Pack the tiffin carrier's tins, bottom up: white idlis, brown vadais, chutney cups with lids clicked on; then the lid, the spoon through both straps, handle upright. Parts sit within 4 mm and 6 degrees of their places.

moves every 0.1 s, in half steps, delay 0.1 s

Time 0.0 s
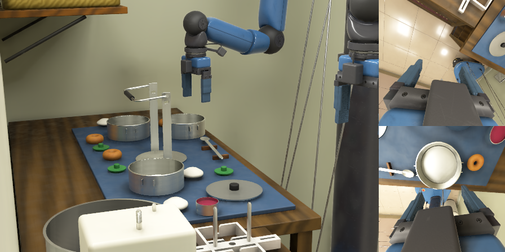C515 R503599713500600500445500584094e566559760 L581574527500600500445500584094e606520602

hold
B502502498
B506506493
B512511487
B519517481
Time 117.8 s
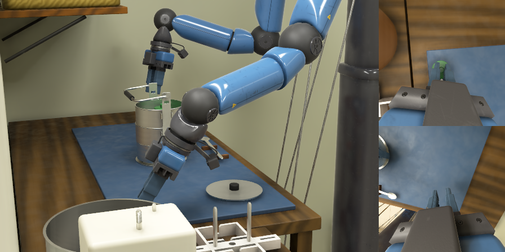C515 R469596724481596482432500573021e557556729 L475617545449586497495500600013e562543595

L501460511
L499422521
L500414549
L500420574
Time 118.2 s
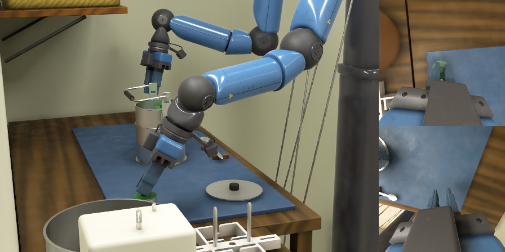C515 R467597722481597482432500573021e557556729 L474609547451587498495499600013e565546599

L497430588500502500500
L494438591
L492444590
L492446592502502501500
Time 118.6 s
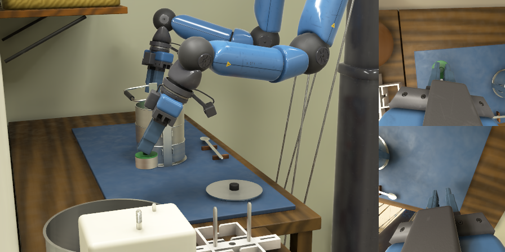C515 R468596723481596482432500573021e557556729 L474593565451587497495500600013e570550609

L494444593
L495442595
L496444598
L497446596
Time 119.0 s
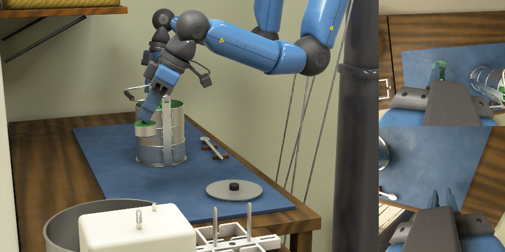C515 R468596723481597482432500573021e557556729 L472580585451587498496500600013e572552616

L497450596502502501500
L497454596
L498458599
L499466601
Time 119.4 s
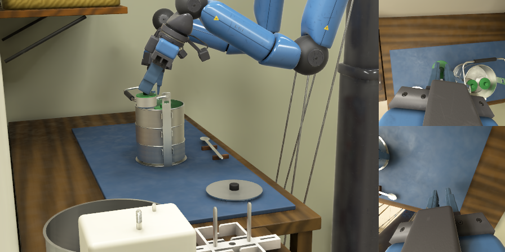C515 R468596723481597482432500573021e557556729 L472569607450587499496499600013e572552621

L496484604
L494502604
L492528597500500500500
L490546583
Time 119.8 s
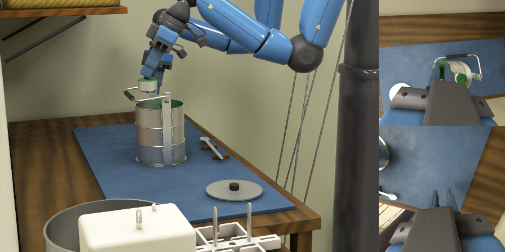C515 R468596723481597482432500573021e557556729 L471565630450587499496499600013e570552627

L492550554
L495540526500498500500
L499522508
L501506503
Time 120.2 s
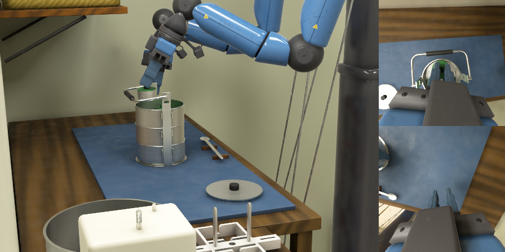C515 R468596723481597482432500573021e557556729 L469575643451587498495500600013e572552631

hold
hold
hold
L500518500
L500538500
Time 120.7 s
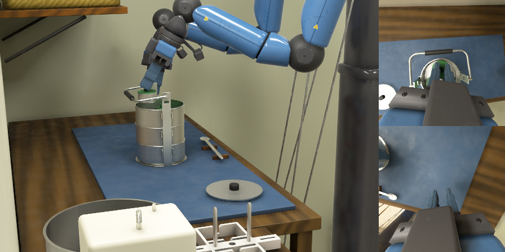C515 R468596723481597482432500573021e557556729 L469576643451587498495500600013e572553631

L503548499
L503550499
L500542500
L500526500502500501510
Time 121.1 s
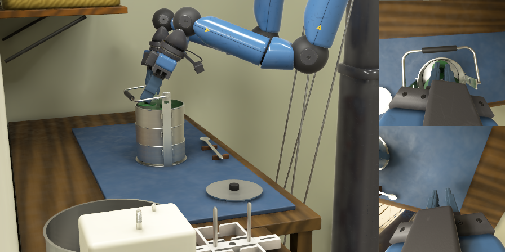C515 R468596723481597482432500573021e557556729 L469586643451587498495500600013e575553630

L502512501502502501507
hold
hold
hold
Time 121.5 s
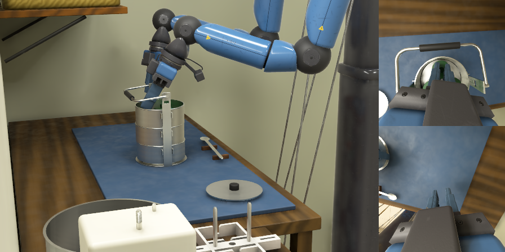C515 R468596723481597482432500573021e557556729 L469590643450587499496499600013e576554630

hold
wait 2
L500482500
L502464501
L513462500
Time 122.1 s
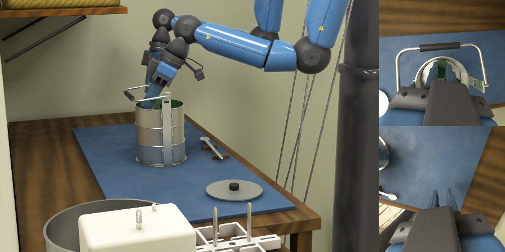C515 R468596723481597482432500573021e557556729 L469588643450587499496499600020e576554630

L532468498501502498500
L565480490501504496500
L593494481503506497500
L603508465503508497500
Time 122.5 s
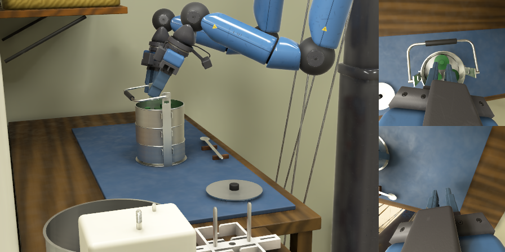C515 R468597723481597482432500573021e557556729 L477581643451587500497498600020e581555629

L598520447501506496500
L583532429499506497500
L565542415498506499500
L553548406498504499500
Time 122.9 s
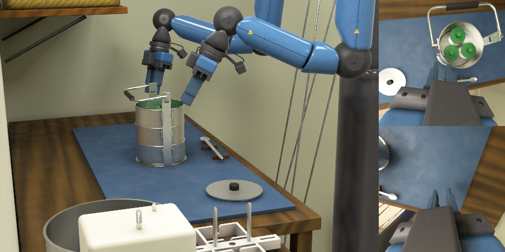C515 R468596723481596482432500573021e557556729 L498585631453588504503497600020e602556626

L548548404499504497520
L545550406499504497500
L546552404496504499500
L546550404496506499500
